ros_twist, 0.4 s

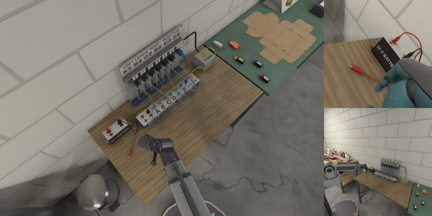R 641 5 875, 0 -3 -100, 83 56 -1, 12, tips 15 26 122, 15 69 123, 7 37 86, -9 32 78, -19 32 70. Base. Camera 362 40 1949, 38 -20 -90, -50 -87 -2

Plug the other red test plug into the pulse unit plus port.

twist: {linear: {x: 0.070, y: 0.105, z: -0.035}, angular: {x: 0.78, y: 0.60, z: 0.39}}
gripper: {position: 0.013}
thumb: {thumb_x: 0.000, thumb_y: 0.000, thumb_z: 0.000}
index: {index_x: 0.000, index_y: 0.000, index_z: 0.000}
middle: {middle_x: 0.000, middle_y: 0.000, middle_z: 0.000}
ring: {ring_x: 0.000, ring_y: 0.000, ring_z: 0.000}
little: {little_x: 0.000, little_y: 0.000, little_z: 0.000}
cmd_vel: {linear: {x: 0.000, y: 0.000}, angular: {z: 0.000}}
